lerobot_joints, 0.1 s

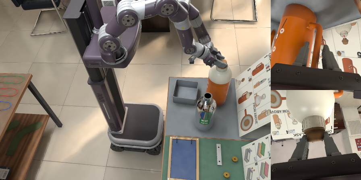R joints -11 41 28 97 1 -37 -1, 592 -89 333, 77 14 -62, -19 98 -1, 40. L joints -5 94 8 55 -70 -40 29, 607 10 130, 45 -64 -62, 81 58 -1, 35. Torso joints 917. Base. Camera 423 -1042 1344, -20 58 -79, 98 16 -13
{"right_j1.pos": -10.7, "right_j2.pos": 40.7, "right_j3.pos": 27.9, "right_j4.pos": 97.0, "right_j5.pos": 0.5, "right_j6.pos": -37.1, "right_j7.pos": -1.2, "right_grip.pos": 43, "left_j1.pos": -4.7, "left_j2.pos": 93.6, "left_j3.pos": 8.0, "left_j4.pos": 54.9, "left_j5.pos": -70.4, "left_j6.pos": -39.7, "left_j7.pos": 28.9, "left_grip.pos": 37, "t1.pos": 917.2, "forward.pos": 0.0, "left.pos": 0.0, "turn_left.pos": 0.0}

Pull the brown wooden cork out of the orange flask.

{"right_j1.pos": -10.7, "right_j2.pos": 41.1, "right_j3.pos": 27.9, "right_j4.pos": 96.6, "right_j5.pos": 0.5, "right_j6.pos": -36.9, "right_j7.pos": -1.3, "right_grip.pos": 30, "left_j1.pos": -4.6, "left_j2.pos": 93.6, "left_j3.pos": 7.9, "left_j4.pos": 54.9, "left_j5.pos": -70.6, "left_j6.pos": -39.7, "left_j7.pos": 29.1, "left_grip.pos": 8, "t1.pos": 917.0, "forward.pos": 0.1, "left.pos": 0.0, "turn_left.pos": 0.0}
